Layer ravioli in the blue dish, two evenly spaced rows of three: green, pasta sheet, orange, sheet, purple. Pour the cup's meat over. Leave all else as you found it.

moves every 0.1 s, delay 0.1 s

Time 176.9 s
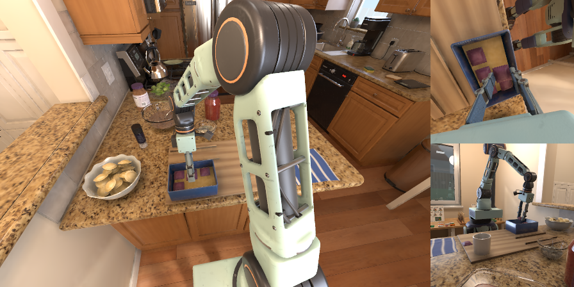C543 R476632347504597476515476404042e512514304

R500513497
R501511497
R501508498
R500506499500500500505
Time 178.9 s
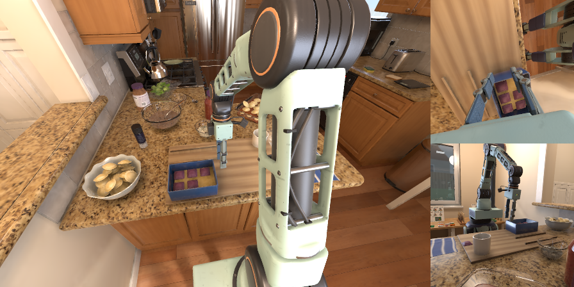C543 R509628362503599484519484403047e522512301

R551508521504499501509e519504508
R550508521504499500500e519505509
R551508521504499500500
R550508521504498500500
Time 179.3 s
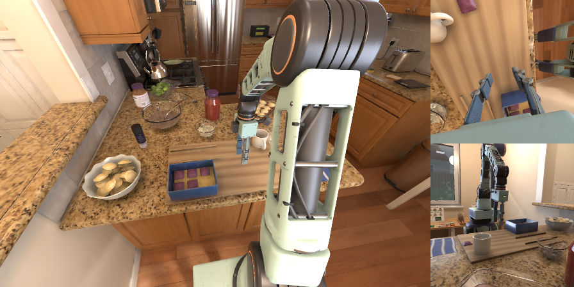C543 R528631370502599489521489403055e530514305

R551509521504499500500
R550508521504499500500
R550508521504499500500
R550508520504499500500
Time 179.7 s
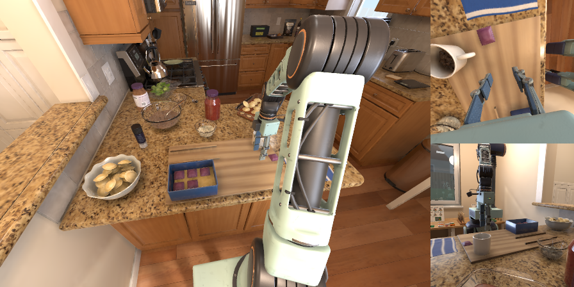C543 R553635380501600494523494403056e538518311

R546508518504499500500
R537511515504499500500
R528514511503499500500
R516515507
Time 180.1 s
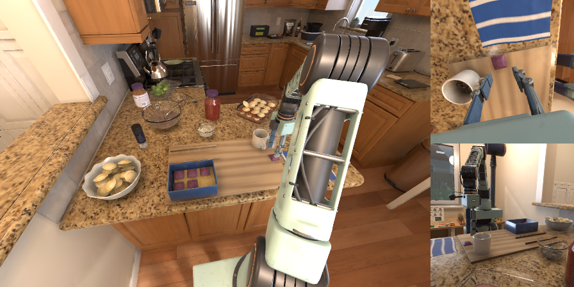C543 R570638387500600499524499403056e547524317

R506513503
R501508500
hold
R500500500
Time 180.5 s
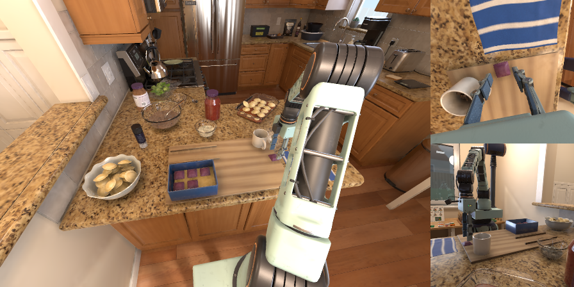C543 R574643389500600500525500403056e550527319

hold
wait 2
R500505500
R501511500
R501513500
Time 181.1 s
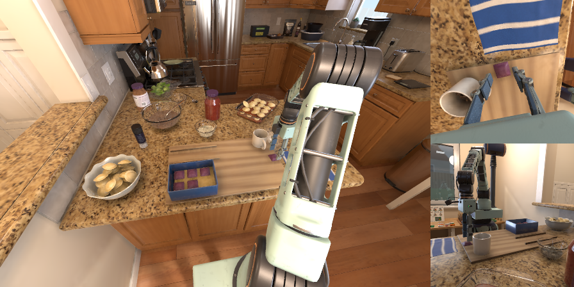C543 R574644389500600500525500403056e550527320

R501512500
R501509499
R500508499
R500506500
